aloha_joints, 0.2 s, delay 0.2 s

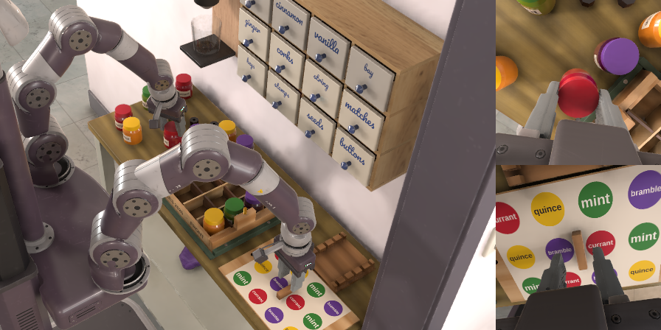R joints 31 20 22 98 1 39 -32, 392 -388 58, 1 1 -100, 0 -100 -1, 36. L joints -6 1 32 108 -17 29 49, 422 182 97, 21 12 -97, 49 -87 0, 47. Torso joints 546. Base. Camera -298 -1073 1357, 45 56 -70, 81 -59 4
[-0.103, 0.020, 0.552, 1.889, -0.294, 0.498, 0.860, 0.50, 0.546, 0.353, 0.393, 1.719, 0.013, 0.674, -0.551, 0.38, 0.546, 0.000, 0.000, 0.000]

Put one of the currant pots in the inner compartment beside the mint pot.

[-0.181, -0.036, 0.398, 1.828, -0.177, 0.747, 0.633, 0.39, 0.545, 0.355, 0.392, 1.717, 0.013, 0.675, -0.550, 0.38, 0.547, 0.000, 0.000, 0.000]
